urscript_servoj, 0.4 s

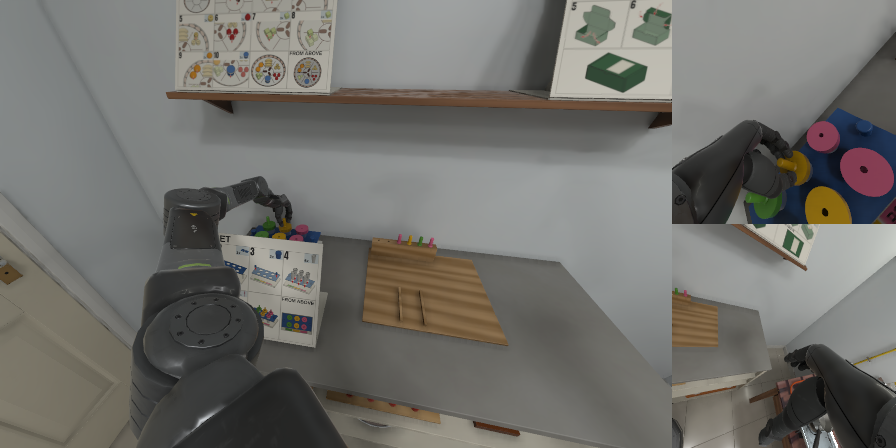R joints 126 50 -63 103 96 -115 55, 351 -233 588, 0 0 -100, 100 0 0, 96, tips 15 -12 123, 21 106 124, 4 106 125, -13 107 122, -28 104 102. L joints 66 83 -87 43 120 -39 -26, 365 790 132, -1 0 -100, -90 -43 1, 19, tips 15 -29 125, 24 -63 126, 7 -64 125, -10 -40 64, -21 -39 58. Torso joints 393. Base. Head 50 35. Camera 46 70 662, 52 63 -58, 77 -64 0
servoj([2.1950, 0.8698, -1.0997, 1.8058, 1.6745, -2.0129, 0.9596]) # right
rq_move(0) # right
set_thumb([0.015, -0.012, 0.123]) # right
set_index([0.021, 0.106, 0.124]) # right
set_middle([0.004, 0.106, 0.125]) # right
set_ring([-0.013, 0.107, 0.122]) # right
set_little([-0.028, 0.104, 0.102]) # right
servoj([1.1459, 1.4514, -1.5245, 0.7497, 2.0913, -0.6798, -0.4618]) # left
rq_move(204) # left
set_thumb([0.015, -0.029, 0.125]) # left
set_index([0.024, -0.063, 0.126]) # left
set_middle([0.007, -0.064, 0.125]) # left
set_ring([-0.010, -0.040, 0.064]) # left
set_little([-0.021, -0.039, 0.058]) # left
set_torso([0.393])
set_base([0.000, 0.000, 0.0000])
set_head([0.8797, 0.6194])

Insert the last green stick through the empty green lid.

servoj([1.1634, 1.4602, -1.5192, 0.7617, 2.0628, -0.6932, -0.4441]) # left
rq_move(196) # left
set_thumb([0.015, -0.028, 0.125]) # left
set_index([0.024, -0.066, 0.126]) # left
set_middle([0.007, -0.066, 0.125]) # left
set_ring([-0.010, -0.040, 0.065]) # left
set_little([-0.021, -0.040, 0.059]) # left
